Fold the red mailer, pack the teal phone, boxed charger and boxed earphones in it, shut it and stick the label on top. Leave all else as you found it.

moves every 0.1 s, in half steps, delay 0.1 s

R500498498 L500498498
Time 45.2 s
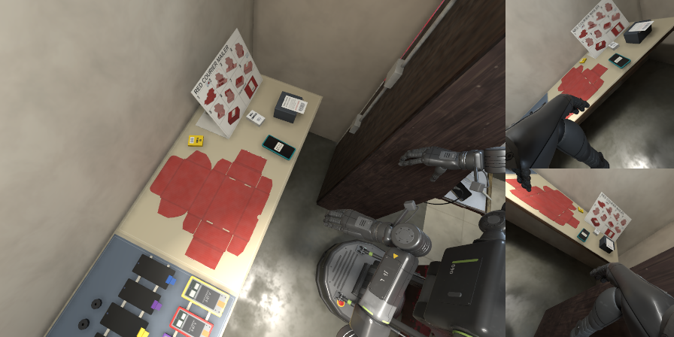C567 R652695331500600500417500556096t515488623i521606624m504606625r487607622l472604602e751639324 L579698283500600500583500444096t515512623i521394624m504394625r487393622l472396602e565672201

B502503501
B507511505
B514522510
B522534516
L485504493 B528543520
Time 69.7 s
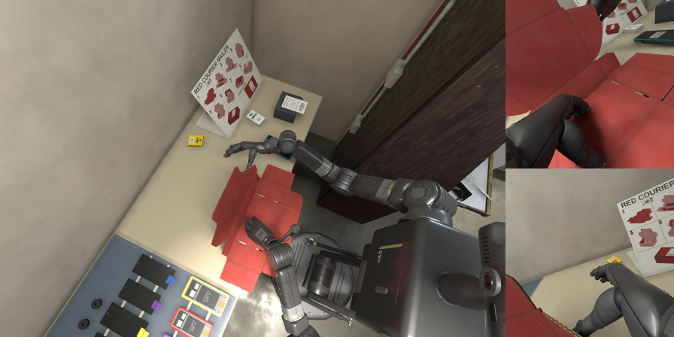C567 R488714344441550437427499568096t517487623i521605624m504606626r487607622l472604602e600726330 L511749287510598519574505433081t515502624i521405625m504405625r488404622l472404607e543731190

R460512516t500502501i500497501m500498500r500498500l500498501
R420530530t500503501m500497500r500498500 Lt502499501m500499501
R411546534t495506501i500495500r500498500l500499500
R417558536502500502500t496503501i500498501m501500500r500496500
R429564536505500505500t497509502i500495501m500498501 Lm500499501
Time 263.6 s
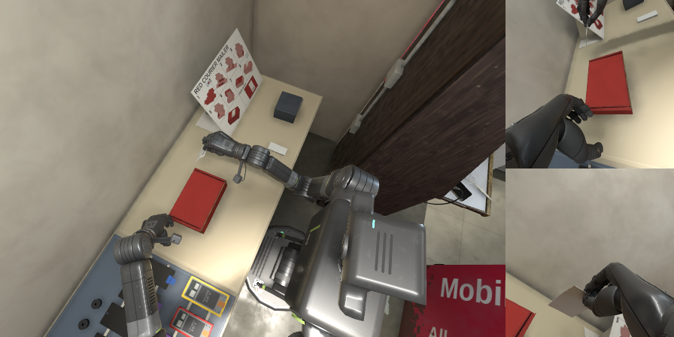C567 R454704349437571531436430530000t515542624i522552625m504554625r488549621l472550609e561737322 L427712277508598480512479403052t515487624i521420625m504420625r488420621l472417609e447671190

R477516356514512519500e511514437
R480516369512510519500e505508448
R486512391511508517500e496504469
R489508414510506512500e491500486
R494504452e490498498
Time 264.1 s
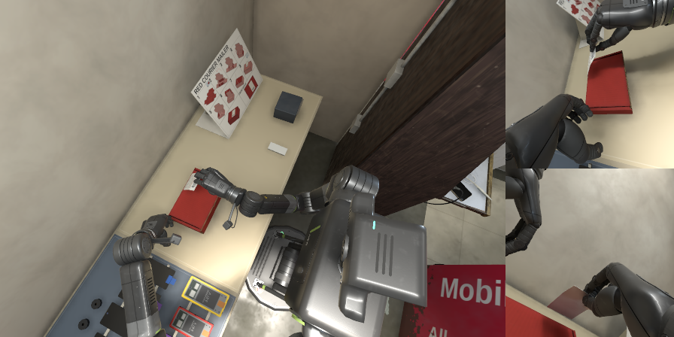C567 R449707320431558543448419527000t515542624i522552625m504554625r488549621l472550609e562738311 L427713277508598480512479403052t515487624i521420625m504420625r488420621l472417609e447671190

R498500481e494498501
Re499500504
R504498503
hold
hold
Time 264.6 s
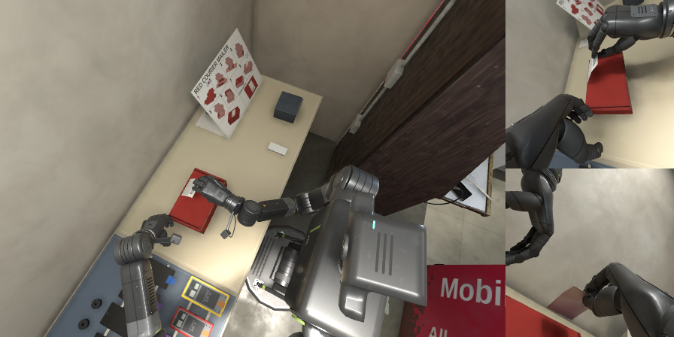C567 R449708318431557544449418526000t515542624i522552625m504554625r488549621l472550609e561738312 L427713277508598480512479403052t515487624i521420625m504420625r488420621l472417609e447671190

R504498503
R505500505
R505500505
hold
R504498503
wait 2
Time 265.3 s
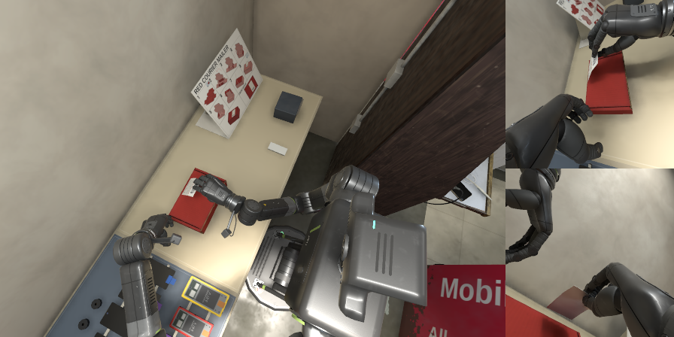C567 R449708318431557544449418526000t515542624i522552625m504554625r488549621l472550609e561738312 L427713277508598480513479403052t515487624i521420625m504420625r488420621l472417609e447671190

R504518499502500502500e511500517 L508502539
R507538497501500504500e520498533 L514508579
R509554498503500507500e525496544 L522516621
R513554499502500509500e528496541 L524522638
R520554494502498509500e535498526 L529526637
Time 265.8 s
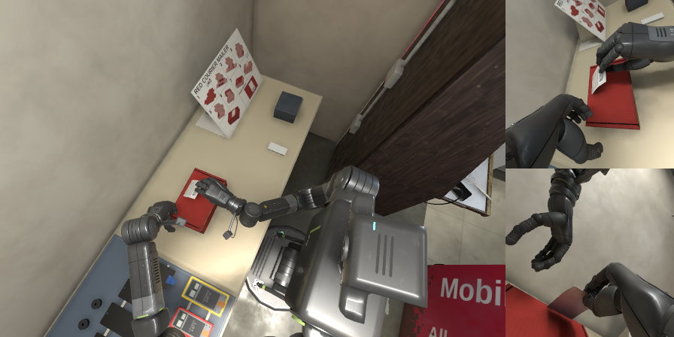C567 R450715318429554545452416525000t515542624i522552625m504554625r488549621l472550609e564738317 L429715292509598480512479403052t515487624i521420625m504420625r488420621l472417609e446671201

R527552489504500511500e541502511 L530528619
R527550487504500511500 L533534585
R523546488504500509500 L534540554
R514530493503498507500 L525542528
L516540513
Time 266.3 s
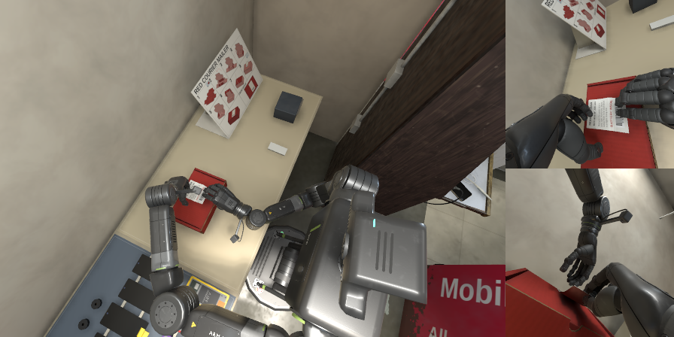C567 R455728316424547546459412522000t515542624i522552625m504554625r488549621l472550609e574738321 L437724316508598480512479403052t515487624i521420625m504420625r488420621l472417609e451675226

L507538506
R500498500t502513495i498489495 L504534501
L502526498
L503524496
L501524494i501497500m500497501
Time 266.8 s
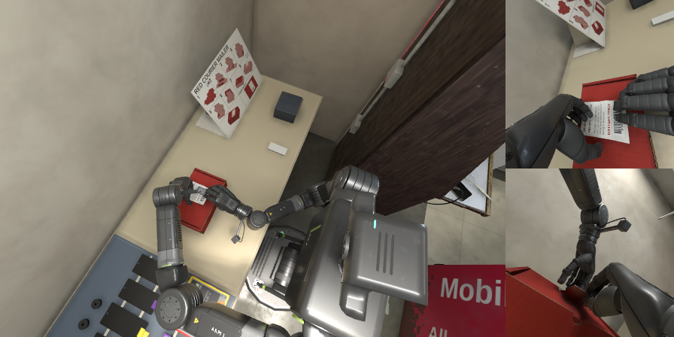C567 R455728316424546545459411522000t515542624i520552625m504553625r488549621l472550609e574738321 L438730317507598482513481403049t515487624i520423625m504423624r488420621l472417609e452678226

Lm500495501
Li501495501m500494502
Li501494501m500493502
Lm500492502
Rt501507498i500494498m500498499 Li501493501m500491502
R500498500t501500500i500499500m500499500 Lm500491503
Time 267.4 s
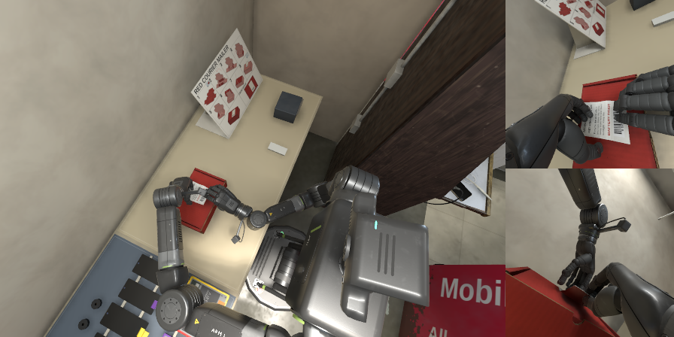C567 R455728316424546545459411522000t515542624i520552625m504553625r488549621l472550609e574738321 L438730317507598483513482402049t515487624i521423625m504423624r488420621l472417609e452679226

R500496500t500499500i500501500m500501500r500501500l500501500 Li501492501m500490503
R500494502t500499500i500502500m500502500r500502500l500502500 Lm500490503
R500492502t500501500i500500499m500501500r500501500l500501500 Li501492501m500489503
R500492502t500500499i500501500m500501500r500501500l500501500 Li501491501
R502494500t500496499i500505500m500505500r500505500l500505500 Lm500488503
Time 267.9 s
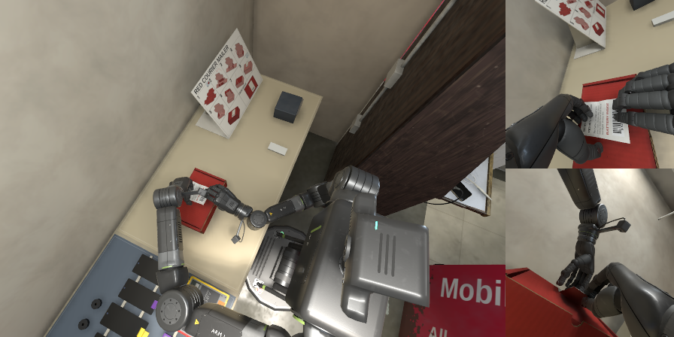C567 R455727316424546546459411522000t515539625i520553625m504555625r488550621l473551609e574738321 L438730317507598483513482402049t515487624i521422625m504423624r488420621l472417609e452679226

R505492497t500488499i500512500m500511500r500513500l499515500 Li501491501
R513492495t499495499i500506500m500504500r500508501l500509500 Li501490501m500487503
R520490490t499493499i501508500m500507500r500510501l500510500
R527492487t499493498i501507500m500506500r500509501l500509500 Li501489501m499486503
R529492488t498492498r500508500 Lm499485503
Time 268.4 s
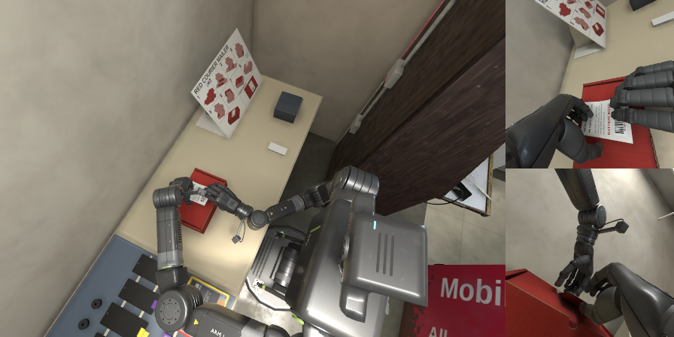C567 R456726316424546546459411522019t516528625i520562625m504562625r488561621l472563609e575738321 L438730317508598483512482402050t515487624i522422625m505422625r488420621l472417609e452679226

R523494488 Li500489500m498485503
R514494491 Li499489500
Rt498500499
Rt499501500 Li498494500
Rt499502501 Li499497500
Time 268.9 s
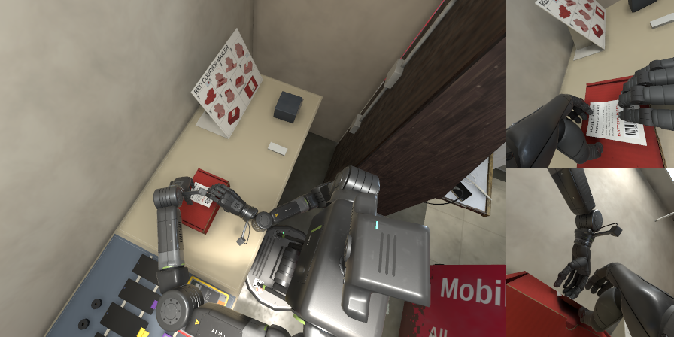C567 R461725314424546546460411522033t514520623i521569625m504568625r488569621l472571609e578738320 L438729317507598484512483402056t515487624i522414626m504418626r488420621l472417609e452679226

Rt500503501 Li499499500
Rt500503501 Li500501500m499490502
Rt501503501 Li500502500
Li500503500
Li500504500m499490502
